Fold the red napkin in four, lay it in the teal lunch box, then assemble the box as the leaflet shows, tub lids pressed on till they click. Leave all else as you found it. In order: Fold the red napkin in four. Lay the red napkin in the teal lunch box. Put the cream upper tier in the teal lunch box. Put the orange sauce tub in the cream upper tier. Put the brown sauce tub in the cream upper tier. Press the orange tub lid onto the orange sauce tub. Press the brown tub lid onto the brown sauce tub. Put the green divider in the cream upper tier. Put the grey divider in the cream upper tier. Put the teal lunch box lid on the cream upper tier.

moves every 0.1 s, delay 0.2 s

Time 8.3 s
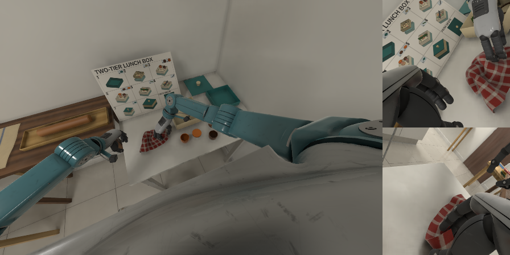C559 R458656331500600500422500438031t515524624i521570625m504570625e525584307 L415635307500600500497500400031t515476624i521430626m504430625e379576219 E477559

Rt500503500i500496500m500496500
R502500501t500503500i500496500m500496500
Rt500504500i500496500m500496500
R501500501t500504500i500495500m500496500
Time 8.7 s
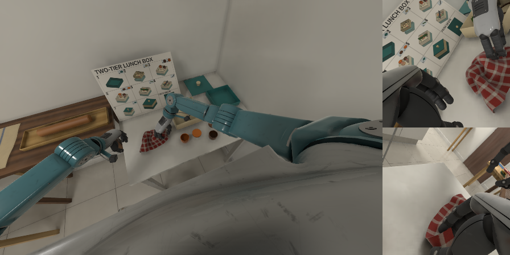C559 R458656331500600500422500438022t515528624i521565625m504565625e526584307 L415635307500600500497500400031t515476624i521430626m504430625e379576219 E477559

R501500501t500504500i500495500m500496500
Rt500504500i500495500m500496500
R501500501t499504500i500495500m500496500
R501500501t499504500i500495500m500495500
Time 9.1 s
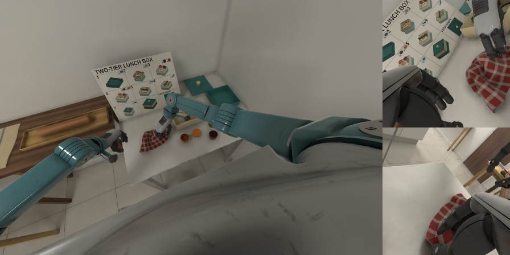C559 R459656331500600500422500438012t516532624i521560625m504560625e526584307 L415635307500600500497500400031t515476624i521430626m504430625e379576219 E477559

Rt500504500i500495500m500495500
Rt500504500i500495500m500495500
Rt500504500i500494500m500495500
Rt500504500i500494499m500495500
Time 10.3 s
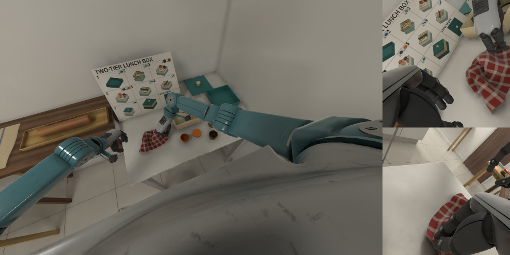C559 R459656332500600500422500438000t514540625i520549625m505548626e526583307 L415635307500600500497500400031t515476624i521430626m504430625e379576219 E477559

hold
R501487500 L500495500500498494500t500498500i500502500m500501500
R501473499 L501491500500495487500t500492498i500506498m500503499
R502460497 L502490500500494484500t500497500i500503500m500501500
R503454495 L503491499500494484500t501492499i500505499m500503500
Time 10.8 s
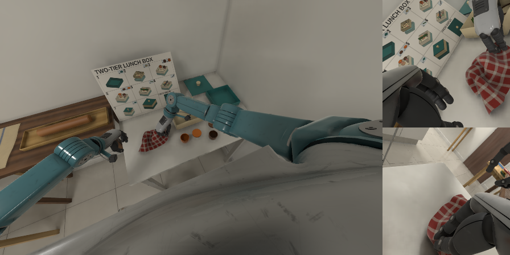C559 R459654332500600500422500438000t515540625i521548625m505548626e527584307 L415634307503600500498500400031t515476624i521430626m504430625e378576219 E477559

R503450495 L504492499501494484500t500503501i500497501m500500501
R503451494499502500500 L505493498501494483500
R503460495499509500500 L505494498502494483500
R503470496499516500500 L505494498502494483500i500499500
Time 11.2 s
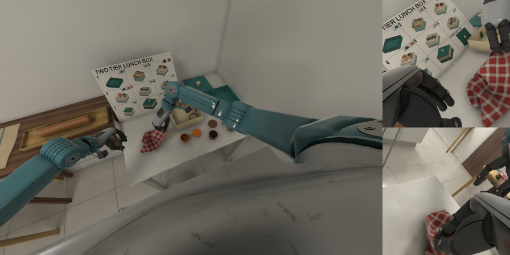C559 R460635330500600501422500438000t515540625i521548625m505548626e536584310 L417630307526597502507500400021t516470624i521435625m504432625e377574215 E477559

R503476496499519500500 L505494498502494484500
R502476497499520500500 L504493499502494484500
R502476496499520500500 L504492499503494485500
R502476496500519500500 L505492498503494486500
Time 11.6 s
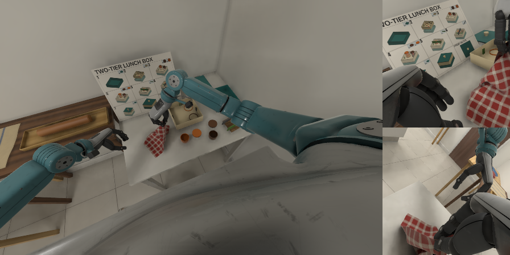C559 R461621328500600500411500454000t515540625i521548625m505548626e543584311 L420627306548588507516500401027t515474624i521432625m504432626e376573211 E477559

R503476495500519500500 L504495498502496491500
R503478495500520500500
R503482496500520500500
R502486497500520500500
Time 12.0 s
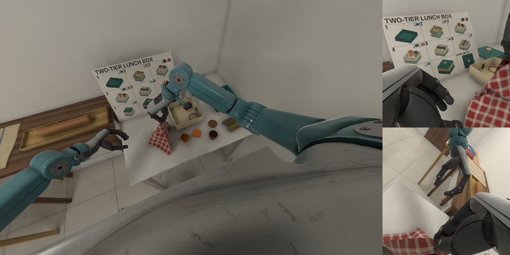C559 R462611326500600500402500480000t515541625i521548625m505548625e548586310 L423624306562577515523500403027t515474624i521432625m504432626e376573207 E477559

R501488497499519500500
R501487497499519500500
R502484497500519500500
R502480497500520500500
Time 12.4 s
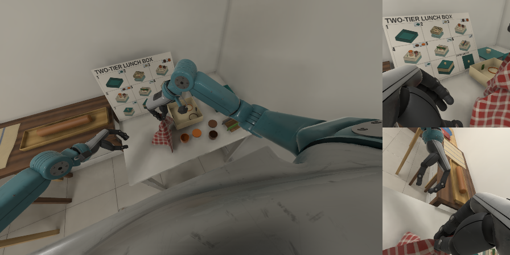C559 R463604325500600500400500509000t515541625i521549625m505548625e550587309 L423624306562577515523500403027t515474624i521432625m504432626e376573207 E477559

R501477497500519500500
R501477498500517500500
R501485499500511499500
hold
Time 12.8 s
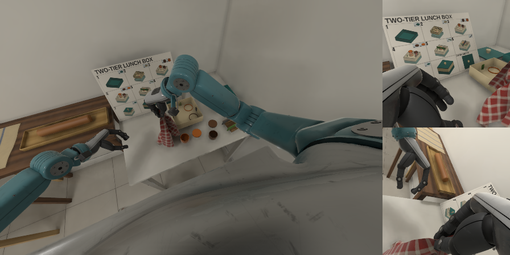C559 R464596324499600500407500536000t515541625i521549625m505548625e547587308 L423624306562577515523500403027t515474624i521432625m504432626e376573207 E477559

hold
hold
hold
hold
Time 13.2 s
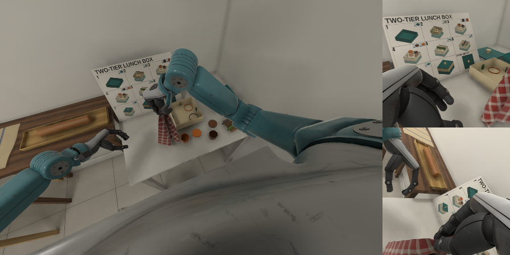C559 R464592323500600500411500545000t515541625i521549625m505548625e544587309 L423624306562577515523500403027t515474624i521432625m504432626e376573207 E477559

hold
hold
hold
hold
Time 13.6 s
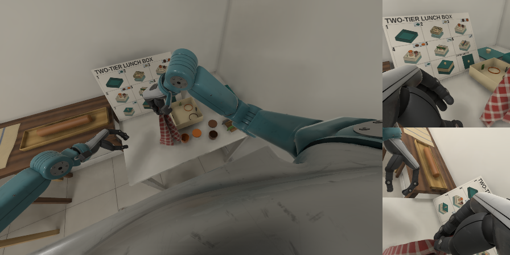C559 R464592323500600500411500545000t515541625i521549625m505548625e544587309 L423624306562577515523500403027t515474624i521432625m504432626e376573207 E477559

hold
hold
hold
hold
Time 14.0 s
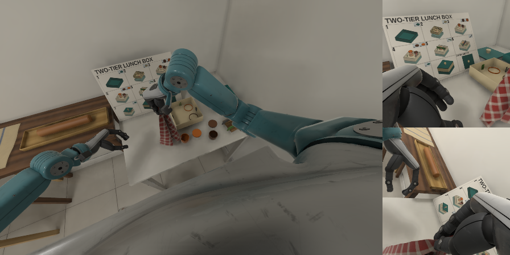C559 R464592323500600500411500545000t515541625i521549625m505548625e544587309 L423624306562577515523500403027t515474624i521432625m504432626e376573207 E477559

hold
hold
hold
hold
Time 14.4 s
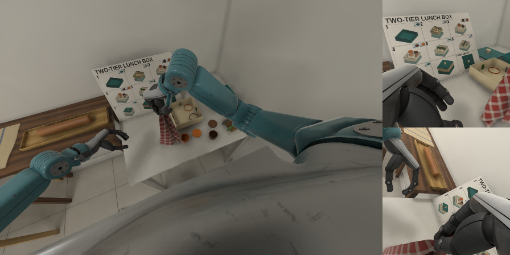C559 R464592323500600500411500545000t515541625i521549625m505548625e544587309 L423624306562577515523500403027t515474624i521432625m504432626e376573207 E477559

hold
hold
hold
hold
hold
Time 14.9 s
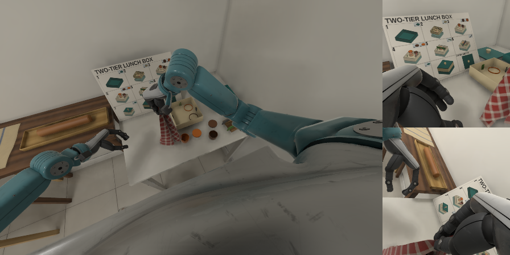C559 R464593323500600500411500545000t515541625i521549625m505548625e544587309 L423624306562577515523500403027t515474624i521432625m504432626e376573207 E477559

hold
hold
hold
hold
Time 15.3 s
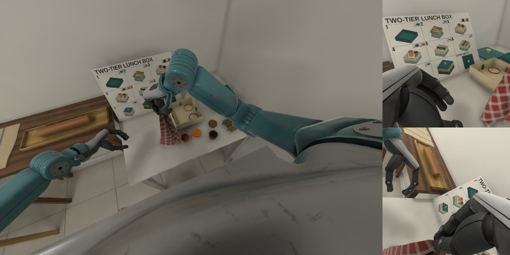C559 R464593323500600500411500545000t515541625i521549625m505548625e544587309 L423624306562577515523500403027t515474624i521432625m504432626e376573207 E477559

hold
hold
hold
L516508504500503499500
L532515508500506497500
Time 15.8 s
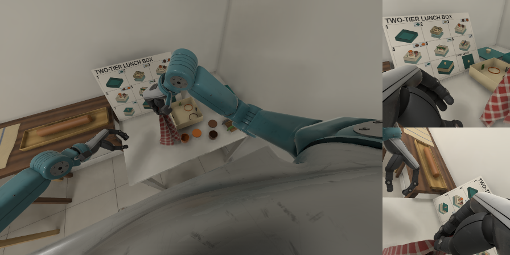C559 R464592323500600500411500545000t515541625i521549625m505548625e544587309 L423624306562577515523500403027t515474624i521432625m504432626e376573207 E477559

L540519511501508497500
L539519510501508497500
L539519509500507497500e516516523
L538519510500507497500
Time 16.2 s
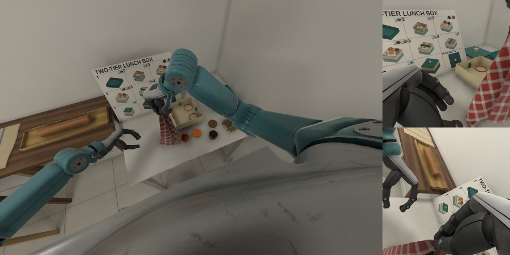C559 R464593323500600500411500545000t515541625i521549625m505548625e544587309 L436630309566574510515500401027t515474624i521432625m504432626e380579213 E477559

L536519509501506498500
L533518507501505498500
L527517504500503499500
L520515503500502499500
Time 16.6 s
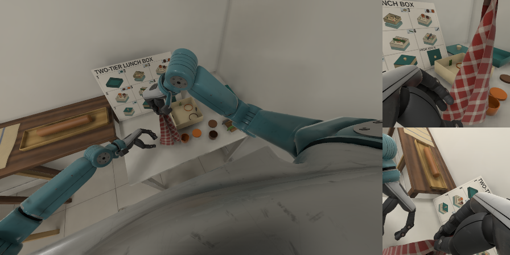C559 R464592323500600500411500545000t515541625i521549625m505548625e544587309 L451638312570572504505500400027t515474624i521432625m504432626e387586222 E477559

L516514501
L513512501
L507508500
hold
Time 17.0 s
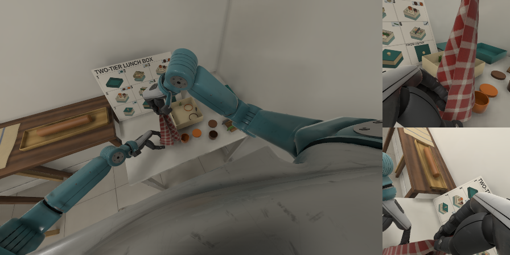C559 R464592323500600500411500545000t515541625i521549625m505548625e544587309 L460644313571571501502500400027t515474624i521432625m504432626e394590227 E477559

hold
hold
L500500500
hold
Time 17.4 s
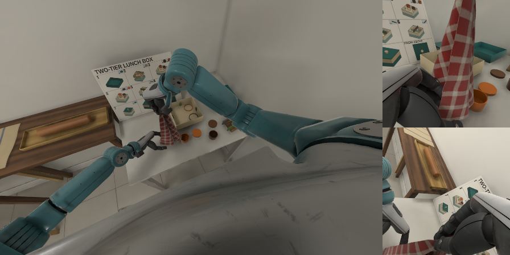C559 R464592323500600500411500545000t515541625i521549625m505548625e544587309 L461645313571571502502500400027t515474624i521432625m504432626e395591227 E477559

hold
Lt500499500i500501500m500501500
Lt500495500i500505500m500506500
hold
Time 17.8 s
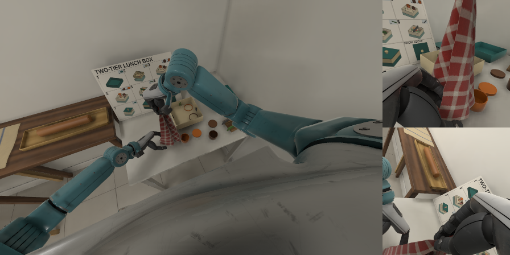C559 R464592323500600500411500545000t515541625i521549625m505548625e544587309 L461645313571571502502500400027t515474624i521432625m504432626e395591227 E477559

Lt500495500i500505500m500506500
Lt500496500i500505500m500506500
Lt500496500i500505500m500506500
Lt500496500i500505500m500506500
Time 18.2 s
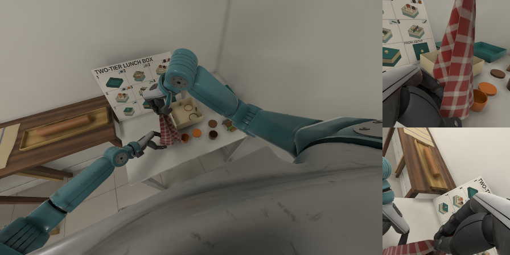C559 R464592323500600500411500545000t515541625i521549625m505548625e544587309 L461645313571571502502500400016t515469624i521437625m504438626e395591227 E477559

Lt500496500i500506500m500506499
Lt500496500i500506500m500506499
Lt500496500i500506500
Lt500495500i500506499m500505500
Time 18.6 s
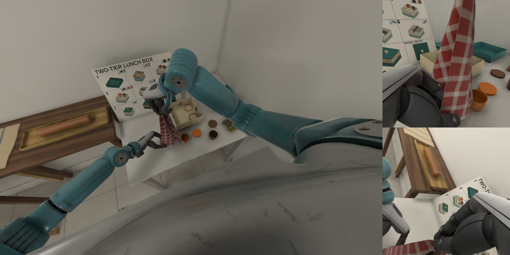C559 R464592323500600500411500545000t515541625i521549625m505548625e544587309 L461645313571571502502500400004t516464624i521444626m504446625e395591227 E477559

R500500500501502501500 L493490498500500504500t499495500i500506499m500504500
R500500500501504501500 L482475495501499511500t499495500i500506499m500504500
R500500499501506501500 L473464494502498516500t500493500
R500500499501507502500 L470461493502498517500t501492497i499505498
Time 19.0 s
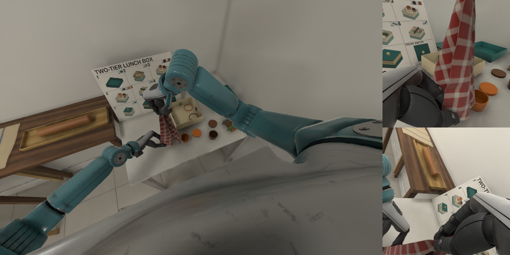C559 R464592323499600500412499547000t515541625i521549625m505548625e544587309 L459642313568574502502500400000t515461625i521448626m504451626e395591226 E477559

R500500500501507502500 L470462493501499517500t502481493i498512496m501506497
R500500500501507502500 L471462493501499517500t503472487i497518492m501510494
R500500499502507501500 L472462494501499517500t504470486i498519491m501510494
R500500499502507501500 L472462493501499517500i497519491
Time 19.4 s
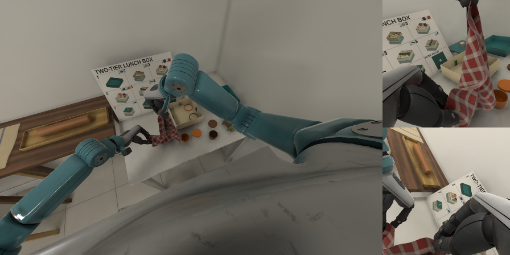C559 R464592323497600502416497555000t515541625i521549625m505548625e544588307 L446627310547588505505504400000t515461625i521450625m504452626e387586220 E477559

R500500500501507502500 L472462493501499517500
R500500500501507502500 L472463493501498517500t504471487
R500500500501507501500 L472464493501498517500
R500500500501507501500 L472463493501499517500
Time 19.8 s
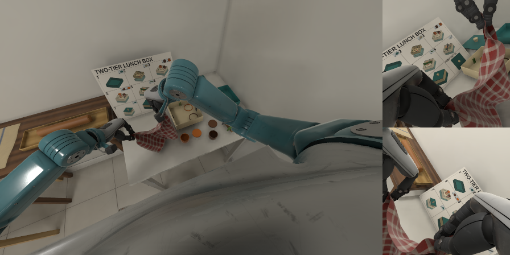C559 R464592323495600504423493563000t515541625i521549625m505548625e544589306 L433611307524597508506507400000t514460625i522451625m508452625e380578220 E477559

R501500500502507502500 L476465495501499514500
R501500499502506502500 L484468497501499510500
R500500500501505501500 L492478498500500506500
R500500500 L497490499m497510495
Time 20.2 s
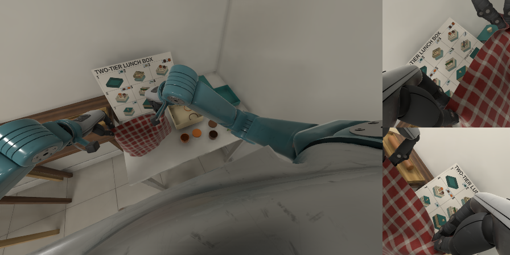C559 R464592323493600507429490570000t515541625i521549625m505548625e543591304 L421596305503599511506511401000t515460625i522451625m508452625e375570222 E477559

hold
hold
hold
hold
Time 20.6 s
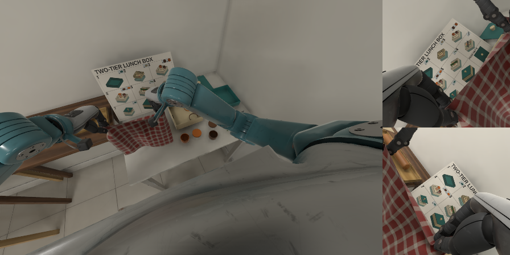C559 R464592323493599508432490572000t515541625i521549625m505548625e542591304 L420592304499599510506510401000t514460625i522451625m503452626e374567223 E477559

hold
hold
hold
hold
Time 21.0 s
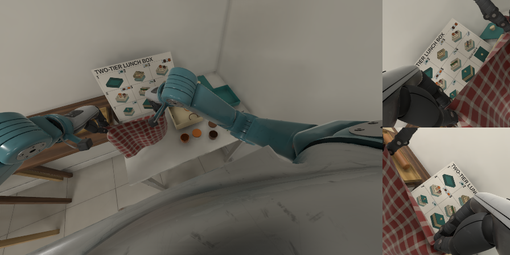C559 R464592323493599508432490572000t515541625i521549625m505548625e542591304 L420592304499599510506510401000t514460625i522451625m502452625e374567223 E477559

hold
hold
hold
hold
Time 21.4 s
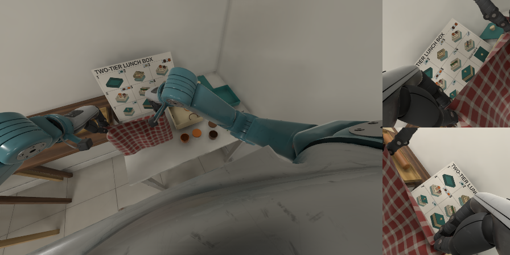C559 R464592323493599508432490572000t515541625i521549625m505548625e542591304 L420592304499599510506510401000t514460625i522451625m502452625e374567223 E477559

hold
hold
hold
hold
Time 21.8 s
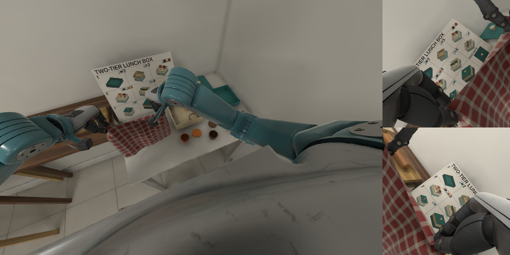C559 R464592323493599508432490572000t515541625i521549625m505548625e542591304 L420592304499599510506510401000t514460625i522451625m502452625e374567223 E477559

hold
hold
hold
hold
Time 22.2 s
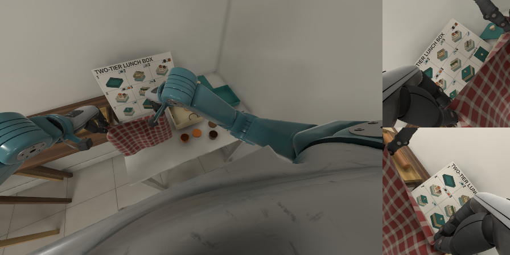C559 R464592323493599508432490572000t515541625i521549625m505548625e542591304 L420592304499599510506510401000t514460625i522451625m502452625e374567223 E477559

hold
hold
hold
hold
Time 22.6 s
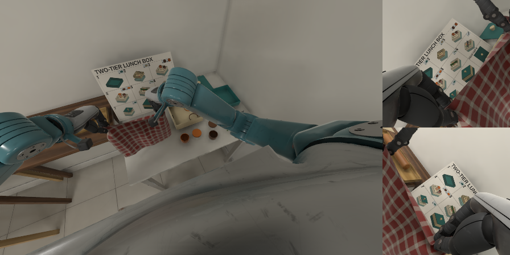C559 R464592323493599508432490572000t515541625i521549625m505548625e542591304 L420592304499599510506510401000t514460625i522451625m502452625e374567223 E477559

hold
hold
hold
hold
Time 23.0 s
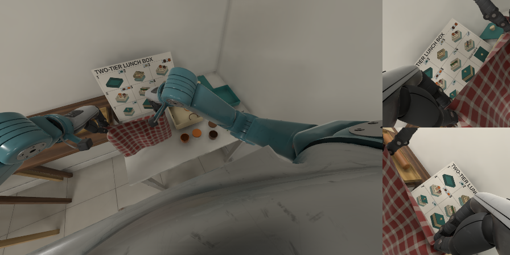C559 R464592323493599508432490572000t515541625i521549625m505548625e542591304 L420592304499599510506510401000t514460625i522451625m502452625e374567223 E477559

hold
hold
hold
hold
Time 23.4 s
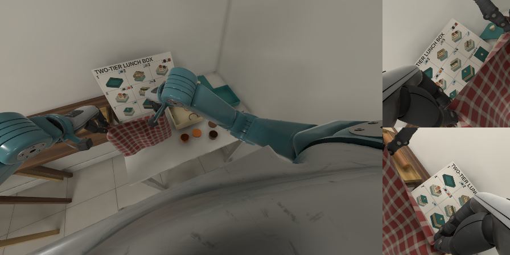C559 R464592323493599508432490572000t515541625i521549625m505548625e542591304 L420592304499599510506510401000t514460625i522451625m502452625e374567223 E477559

hold
hold
R500511501 L500511501e500500497
R500521501499500499500 L499522501499500500500
R500527502 L499528501
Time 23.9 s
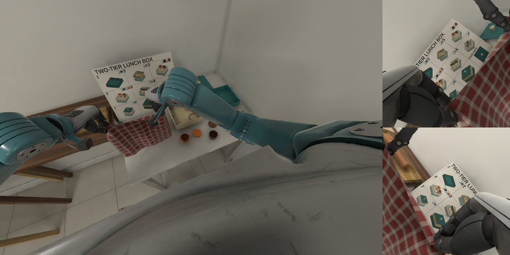C559 R464593323493599508432489572000t515541625i521549625m505548625e542591304 L420593304499599511506511401000t514460625i522451625m502452625e374567223 E477559

R499526503498500499500 L499528501498500500500
R498526507498500498500 L498528503498500500500
R495525512498500498500 L497528506498500499500
R493523518498500498500 L495526513498500499500
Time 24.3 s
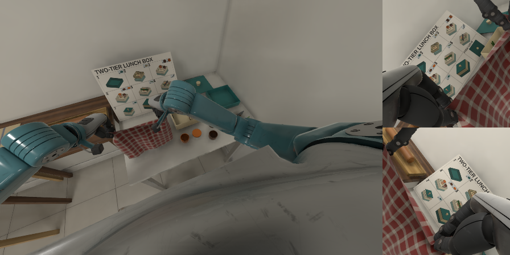C559 R464604324495600505431492572000t515541625i521549625m505548625e546594301 L420604305499600508506508400000t514460625i522451625m502452625e375570221 E477559

R491519522498500498500 L492523519498500500500
R489517525 L489520524497500500500
R488517526498500499500 L488518526497500500500
R489516527498501498500 L488517528497500500500
